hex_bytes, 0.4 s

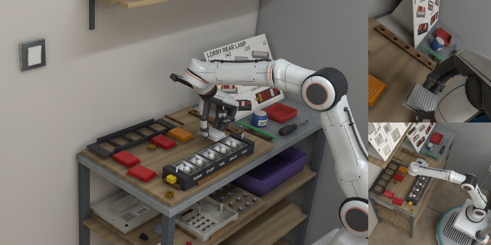R 165 874 1715, 1 100 3, 65 -2 76, 47, tips 22 32 177, 33 100 178, 8 100 178, -14 59 82, -31 58 74. Camera 969, 3 45 89, 100 -7 0

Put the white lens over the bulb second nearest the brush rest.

5376B1780801800839C47800800800800800800800800800800800800800800800
